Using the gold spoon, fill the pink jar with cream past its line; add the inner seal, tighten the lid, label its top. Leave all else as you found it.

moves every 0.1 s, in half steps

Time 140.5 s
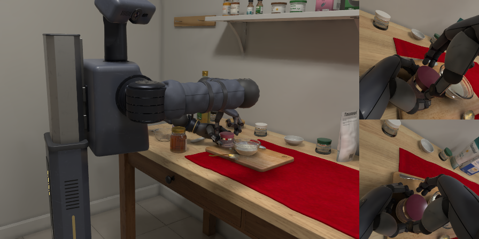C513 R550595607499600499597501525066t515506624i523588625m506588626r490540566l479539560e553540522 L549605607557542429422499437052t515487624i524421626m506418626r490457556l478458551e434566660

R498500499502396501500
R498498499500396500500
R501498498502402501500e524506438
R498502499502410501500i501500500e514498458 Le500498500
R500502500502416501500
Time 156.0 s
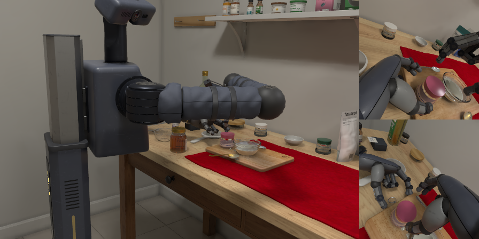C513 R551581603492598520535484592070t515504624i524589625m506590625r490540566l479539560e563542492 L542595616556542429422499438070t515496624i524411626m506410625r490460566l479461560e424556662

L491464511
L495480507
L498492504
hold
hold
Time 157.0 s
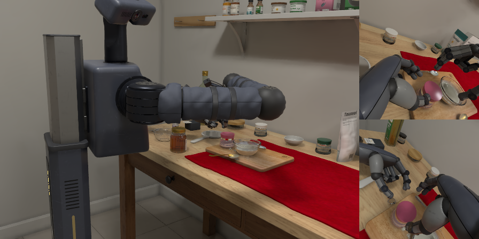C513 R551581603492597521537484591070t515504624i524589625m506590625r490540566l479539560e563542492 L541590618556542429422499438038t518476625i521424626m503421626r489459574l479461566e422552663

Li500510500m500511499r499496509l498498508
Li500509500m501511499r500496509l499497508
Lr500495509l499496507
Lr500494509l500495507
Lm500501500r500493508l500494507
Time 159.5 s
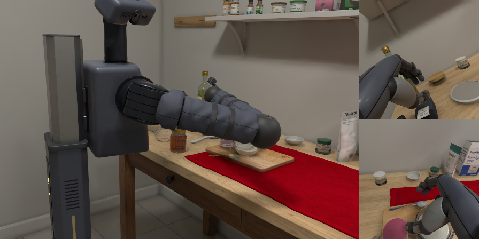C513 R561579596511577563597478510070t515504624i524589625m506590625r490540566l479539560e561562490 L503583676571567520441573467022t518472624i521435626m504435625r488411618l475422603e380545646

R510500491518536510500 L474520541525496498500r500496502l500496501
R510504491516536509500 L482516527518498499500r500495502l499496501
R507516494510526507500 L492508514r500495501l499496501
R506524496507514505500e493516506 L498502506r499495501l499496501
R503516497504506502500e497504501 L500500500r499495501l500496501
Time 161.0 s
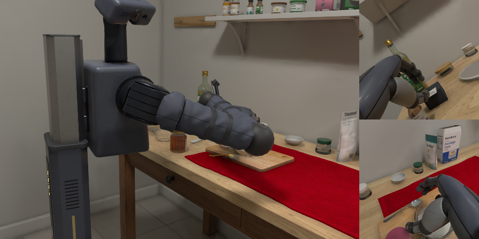C513 R564582595524570567597486481070t515504624i524589625m506590625r490540566l479539560e558569494 L500597683572563530442578475022t518472624i521435626m504435625r487390621l473402604e385545650

L506536502l499497499e534492523
L508530501l499495498e534492523
L514522504l499495498e532496518
L518514508
L518506508l499496498
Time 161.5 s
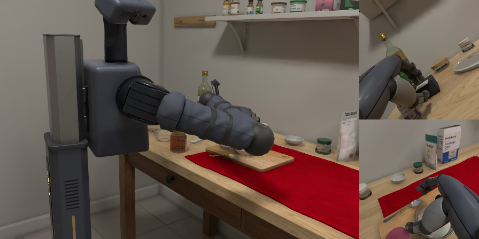C513 R564582595524570567597486481070t515504624i524589625m506590625r490540566l479539560e558569494 L503604685572563530443578475022t518472624i521435626m504435625r487390621l471395602e393544655

L517502507l499497498
Ll499497498
hold
L500500500
hold
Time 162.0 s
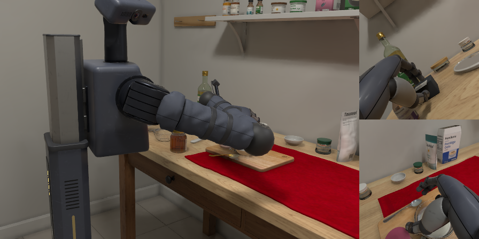C513 R564582595524570567597486481070t515504624i524589625m506590625r490540566l479539560e558569494 L506604686572563530442578475022t518472624i521435626m504435625r487390621l471393601e396544656

Lt500503500i500506500m500507500
Lt501487500i500508500m500510499
Lt501485499i500508499m500510498
Li500508498m500507498
Lm500505499
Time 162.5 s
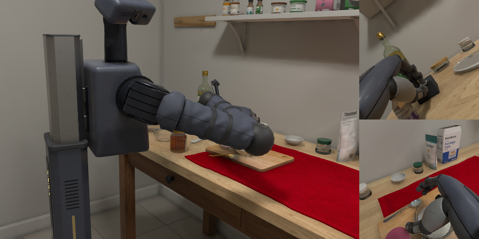C513 R564582595524570567597486481070t515504624i524589625m506590625r490540566l479539560e558569494 L506604686572563530442578475002t519461624i521444625m504444625r487390621l470393601e396544656

Lt500491498i500506499m500508498
Lt500486495i499508498m500511496
Lt499485494i499510497m501512495
Lt499486494i498511496m501514493
Lt498485494i499511495m502514492
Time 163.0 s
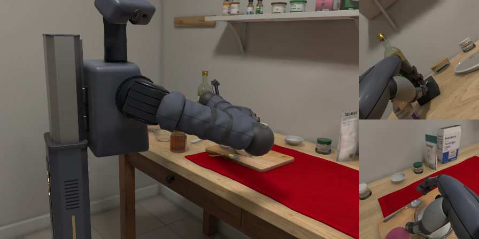C513 R564582594524570568597486481070t515504624i524589625m506590625r490540566l479539560e558569494 L506603686572562531443578476000t518461624i521448625m504446625r487390621l470393601e396544656

Lt498483493i499509496
hold
hold
L498496499t497490497i501497500m498501499
L497486497t497484494i502495500
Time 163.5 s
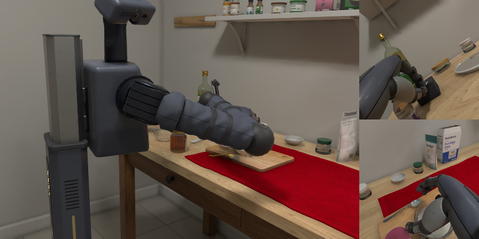C513 R564582594524570568597486481070t515504624i524589625m506590625r490540566l479539560e558569494 L506603686572562531443579476000t517462625i520450624m509448624r487390621l470393601e395544656

L498472495t498482493i503494501
L501458494t498483492m498504498
L508448486t499485493i500503500m498506497
L512444481i498508498m498509496
L513450484
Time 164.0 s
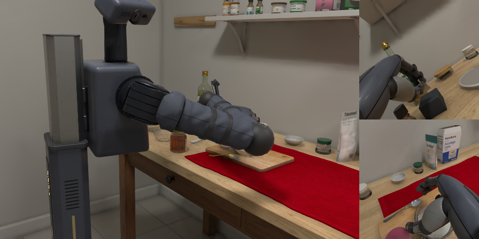C513 R564582595524570567597486481070t515504624i524589625m506590625r490540566l479539560e558569494 L507592683572563530442578475000t514454622i523442626m506445624r487390621l470393601e389543653

L509462489
L505480493t498502501m498503499
Li498511496m498505498
Lt499500500i498512496m499507498
L500500500t501495497i498512496m500508497
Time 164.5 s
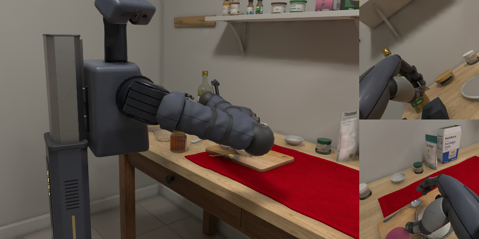C513 R564582595524570567597486481070t515504624i524589625m506590625r490540566l479539560e558569494 L508587681572563530442578475000t512460624i520449624m503447624r487390621l470393601e387543652

L502500496i499510496m501508496
L508496486498504506500t503491496i500507497m502507496
L515494474497510512500
L523490456496520516500
L532486440494526519500
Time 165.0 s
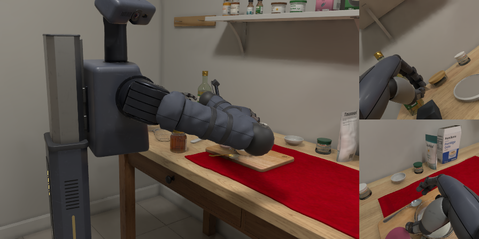C513 R564582595524570567597486481070t515504624i524589625m506590625r490540566l479539560e558569494 L511586675569568523435573478000t512462623i520451623m505450623r487390621l470393601e388543652

L534486436497530518500
L533488438498532514500
L523490456500524511500
L514494471499516506500
L511496479498514504500
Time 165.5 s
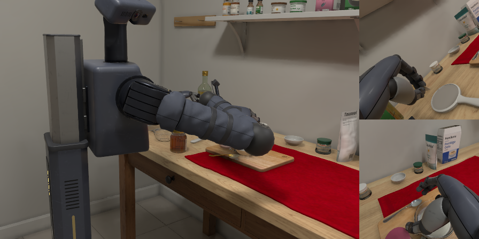C513 R564582595524570567597486481070t515504624i524589625m506590625r490540566l479539560e558569494 L518583662564577507423564493000t512462623i520451623m505450623r487390621l470393601e392541655

L512496481499512502500
L510496481498512504500
Re502500501 L511496479498514504500e515492506
L513496475501514503500e515496506
L516496472499516502500e517504507
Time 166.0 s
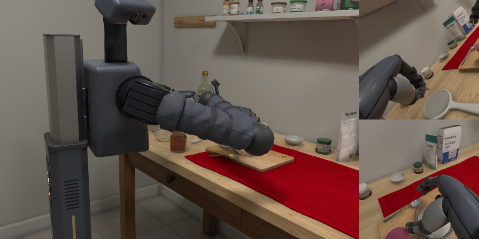C513 R564582595524570567597486481070t515504624i524589625m506590625r490540566l479539560e558568494 L521583656562579499421562502000t512462623i520451623m505450623r487390621l470393601e396541656

L517494475499518502500
L516494472497520501500
L521496461497526501500e527524509
Re500504500 L527496453496532500500e533546510
L528498449494534498500
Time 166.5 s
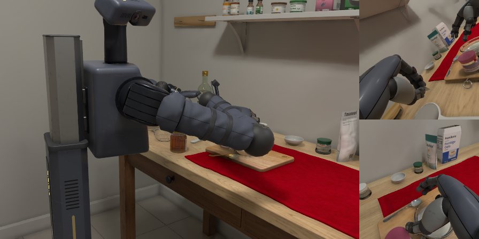C513 R564583595524570567597486481070t515504624i524589625m506590625r490540566l479539560e558569494 L526581646559579484423561519000t512462623i520451623m505450623r487390621l470393601e402546659

L528502445492536494500
L529502447491534492500
L531498448491534490500
L530500445489532489500
L529502447488530486500
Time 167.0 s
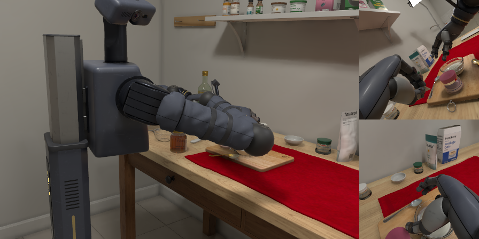C513 R564582595524570567597486481070t515504624i524589625m506590625r490540566l479539560e558569494 L534582630555572459437569537000t512462623i520451623m505450623r487390621l470393601e415562660

L530504445487530484500
L531506443486528483500
L532508440484524480500
L531508442484522480500
L525506452486516483500
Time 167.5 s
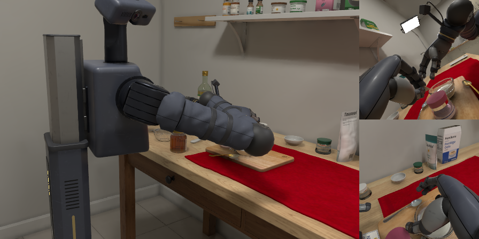C513 R564582595524570567597486481070t515504624i524589625m506590625r490540566l479539560e558569494 L543583613553556436460583540000t512462623i520451623m505450623r487390621l470393601e431579655

L516504468490510487500
L506502485
L502500496
L500500500500500500500
hold
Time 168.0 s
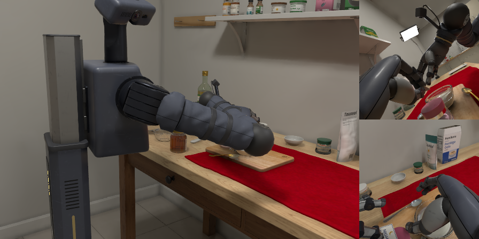C513 R564582595524570567597486481070t515504624i524589625m506590625r490540566l479539560e558569494 L545583609553550432467587538000t512462623i520451623m505450623r487390621l470393601e436583652

R499502502 L501502498
R499506506 L504508495498500504500
R500510511 L505516493497500507500
R499512513 L508520492496500509500
R498514514 L508522492494500508500
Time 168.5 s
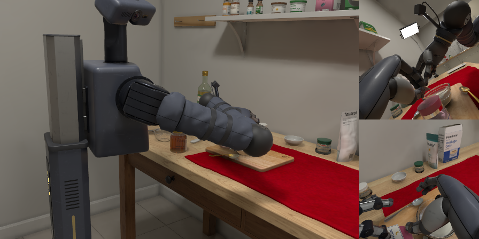C513 R564584597524570567597486481070t515504624i524589625m506590625r490540566l479539560e557570496 L546586608551551430463586536000t512462623i520451623m505450623r487390621l470393601e437584652

R497514512 L505518493495500507500
R498514510 L502514496
R497514507 L501512498499500502500
R496514505 L501510498
R496512505 L500506500
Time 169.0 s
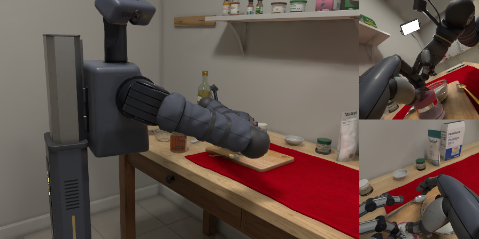C513 R563588599524570567597486481070t515504624i524589625m506590625r490540566l479539560e556572498 L547590607549551429460585534000t512462623i520451623m505450623r487390621l470393601e438586651

R498510504
R499506502
hold
hold
hold
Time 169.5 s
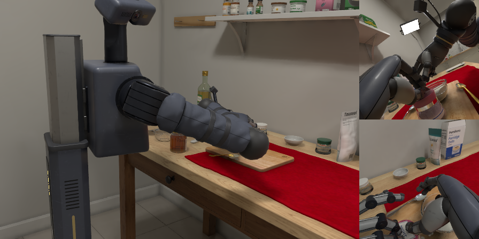C513 R563590600524570567597486481070t515504624i524589625m506590625r490540566l479539560e555573498 L547590607549551429460585534000t512462623i520451623m505450623r487390621l470393601e438586651

R500500500
R500504500
R500506500
R500506500
hold
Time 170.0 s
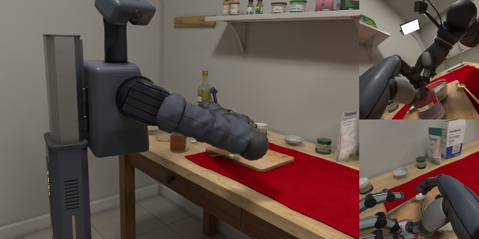C513 R563590600524570568597486481070t515504624i524589625m506590625r490540566l479539560e555573498 L547590607549551429460585534000t512462623i520451623m505450623r487390621l470393601e438586651

hold
hold
R500502500 Lt501500501i500492501m500490502
R500504500 Lt502497501i499493501m501491501
Lt503494500i499493501m501492500
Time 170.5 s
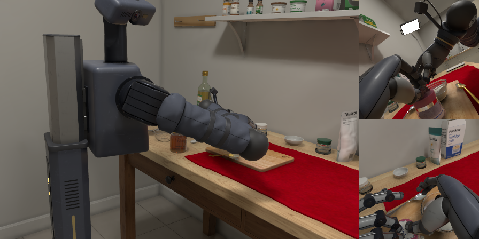C513 R563591600524570568597486481069t516505624i524589625m506590625r490540566l479539560e555574498 L546590607549551429460585534001t513461624i520446624m505444624r487390621l470393601e438586651

Lt503493499i499491501m501493501
R499504502 Lt503495498i500495501m500497501
Rt499498500 Lt501500498i501496501m499499501
R500504500 Lt499508500i501501500m499502500
Lt498512500
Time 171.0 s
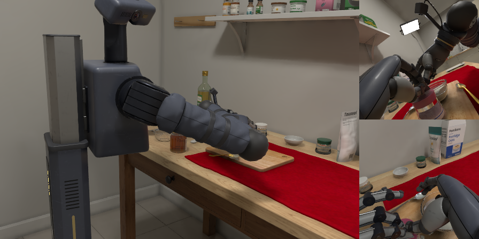C513 R563591600523570568597486481069t516505624i524589625m506590625r490540566l479539560e555574498 L546590607549551429460585534003t516457622i520439625m505439625r487390621l470393601e438586651

R500504500 Lt498511500i500502500m500501500
Rt498498500 Lt499504500
Rt497497500 Lt499498501
R500504500 Lt499495502
R500506500 Lt499495501
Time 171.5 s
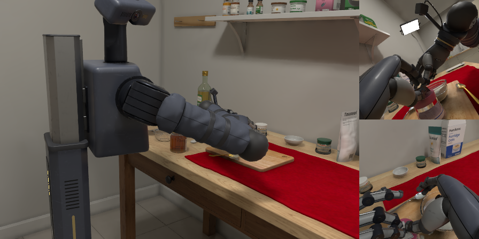C513 R563592600523570568597486481069t516505625i524589625m506590625r490540566l479539560e555574498 L546590607549551429460585534008t514463623i520441625m505440625r487390621l470393601e438586651

Rt496497499 Lt500492500
Lt501491499
Rt495496499 Lt502491498
R499504502 Lt501495498
Lt500503499
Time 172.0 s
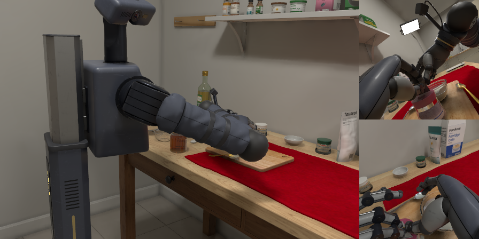C513 R563592600523570568597486481070t516505624i524589625m506590625r490540566l479539560e555574498 L546590607549551429460585534000t515454623i520440626m505440625r487390621l470393601e438586651

R499506502t495496500 Lt498512501i500502499
R500500500500500500500t495496500 Lt498515501i500503498
R501494498t494496500 Lt498514500i500501499
R502490496498500499500 Lt499507499i500499500
Lt501496499
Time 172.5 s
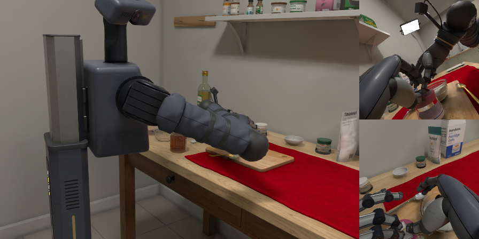C513 R563591599523570568597486481073t512502624i524589625m506590625r490540566l479539560e555574497 L546590607549551429460585534012t513468622i520442624m505440625r487390621l470393601e438586651

R501496498499500497500t500500499 Lt503485498i500499501
R500498500t503502500 Lt503485498
Rt504503500
R500500500 Lt502494499
Lt501496499
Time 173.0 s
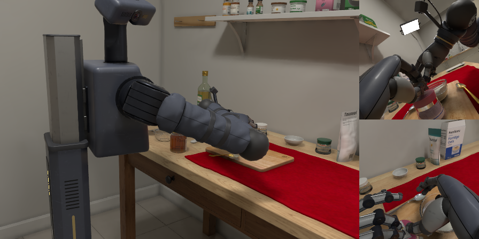C513 R563590599524570567597485481071t514504624i524589625m506590625r490540566l479539560e555574498 L547590607549551429460585534000t516454620i520441625m505440625r487390621l470393601e438586651

hold
Li500502499
hold
Li500504499
Lt501500500i501505499m499502500
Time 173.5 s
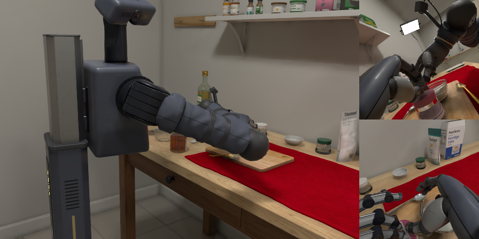C513 R563590599524570567597485481071t515504624i524589625m506590625r490540566l479539560e555574497 L547590607549551429460585534000t516453620i520441625m505440625r487390621l470393601e438586651

Lt501502501i502508499m499509499
Lt500505502m498509499
Lt499506502i501508499m499509499
Li500508498m500511497
Lt499501501i498510497m501511495
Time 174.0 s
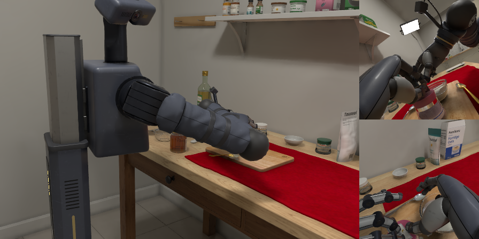C513 R563590599524570567597485481071t515504624i524589625m506590625r490540566l479539560e555574497 L547590607549551429460585534000t516461623i522448625m503449625r487390621l470393601e438586651

Lt499496499i498509496m502508494
hold
hold
Li499494501m500490503
Li499493501m499489504
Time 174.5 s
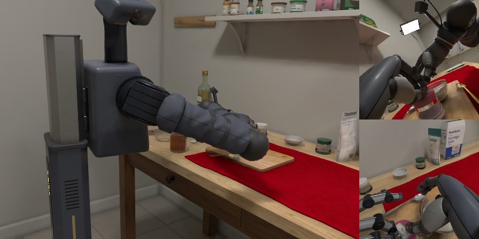C513 R563590599524570567597485481071t515504624i524589625m506590625r490540566l479539560e555574497 L547590607549551429460585534000t515463624i521450624m505452622r487390621l470393601e438586651

Li498493501m498489504
Li499495500m498493502
Li500499500m500502500
Lt500498500i501503500m501505499
Li501505500m501506498
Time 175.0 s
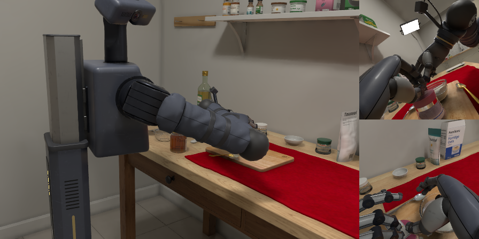C513 R563590599524570567597485481071t515504624i524589625m506590625r490540566l479539560e555574497 L547590607549551429460585534000t515457622i520443625m504444625r487390621l470393601e438586651

Li501506499m500504498
R502496496 Lt500497499i501508498m500505497
R506490492 Li500510497m501507497
R504482486499496497500 Li499511496m501508496
R497476481497492492500 Li499510495m501508496
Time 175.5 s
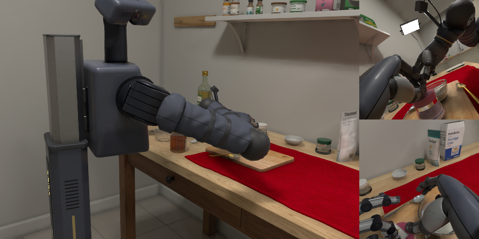C513 R564588597524570567597485482071t515504624i524589625m506590625r490540566l479539560e556573496 L547590607549551429460585534000t515460624i522449625m504448623r487390621l470393601e438586651

R492472477497490488500 Li499506496
R488470477495486487500
R489472480495486487500
R492478483496490490500
R494488489499494493500e507482488
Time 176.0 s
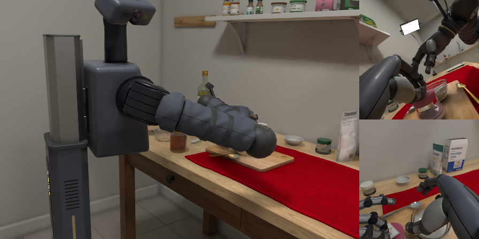C513 R561581592524570567596473493071t515504624i524589625m506590625r490540566l479539560e559568489 L547590607549551429460585534000t515462624i521450623m505450623r487390621l470393601e438586651

R497494497499498497500e504490495
hold
hold
hold
Rt507504501i500504499m500501500
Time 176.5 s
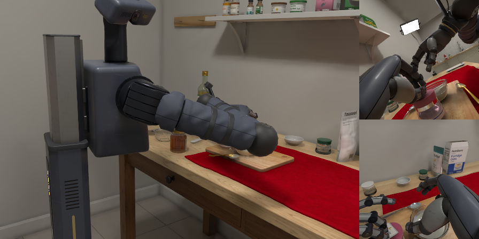C513 R561580592524570567596472495071t515504624i524589625m506590625r490540566l479539560e559567489 L547590607549551429460585534000t515462624i521450623m505450622r487390621l470393601e438586651

Rt533520499i501519496m500510500r500499508l500500501
Rt553546486i502535488m500529499r498512538l499501518
Rt549568468i502543478m499550487r493556553l492523541
Rt517576454i502532479m498550478r492599526l482566535
Rt488560460i501518485m498528483r494592495l481578510
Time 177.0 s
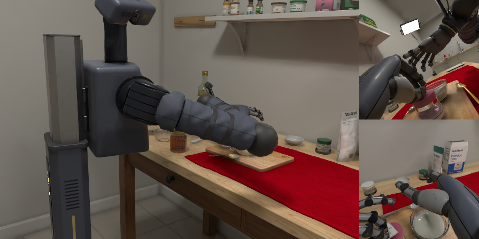C513 R561580592524570567596472494051t576570597i526634606m505638615r484591621l472562601e559567489 L547590607549551429460585534000t515462624i521450623m505450622r487390621l470393601e438586651

Rt484531479i501508492m499511491r498549482l486555490
Ri500502499r500514488l495521488
Rt498497506i501494506m500473517r501491507l498504496
Rt492489513i502480517m500417513r504443518l503476512
Rt482482517i503479516m501395472r507403492l514434504
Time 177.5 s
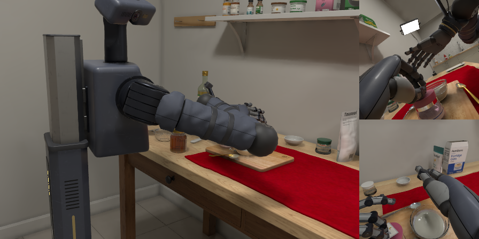C513 R561580592524570567596472494022t559599579i527638604m504634618r483635606l458616591e559567489 L547590607549551429460585534000t515462624i521450623m505450622r487390621l470393601e438586651

Rt476481512i501478514m501423443r507412451l519423472
Rt481490505i500485508r504454439l513448453
Rt491495502m500497479l507484461
Rt498497501m500500493r500501488l503500486
Rm500501495l501501495
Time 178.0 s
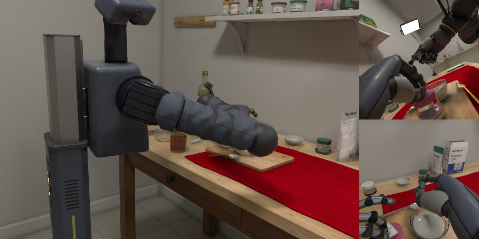C513 R561580592524570567596472494000t534582594i529611621m505540569r490537560l477537558e559567489 L547590607549551429460585534000t515462624i521450623m505450622r487390621l470393601e438586651

R493506497502496496500t500497500i500499500l501500498 L500500500499502502500
R483516495505492493500t499499500 L503498499500504504500
R469526491507486490500l500500499 L503498497501504507500
R457534488508480486500 L504496500502506512500
R451540488509478484500e491526466 L504496500501508513500
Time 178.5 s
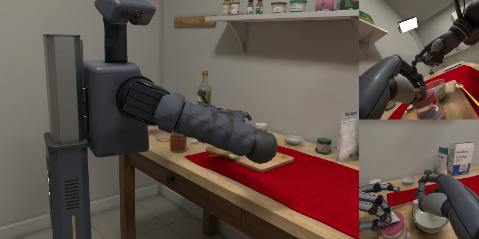C513 R555585590523565572594465503000t533578594i529610621m505541564r490538559l478537555e558572484 L547590606543554428457583535000t515462624i521450623m505450622r487390621l470393601e440584652

R451542488512478483500e490524467 L505496498501508513500
R456542492511480485500 L505498498501508513500
R461540499507484488500 L504496500501510513500
R470534509506488492500 L503498499502508512500
R481528518504492495500 L503502499501506509500
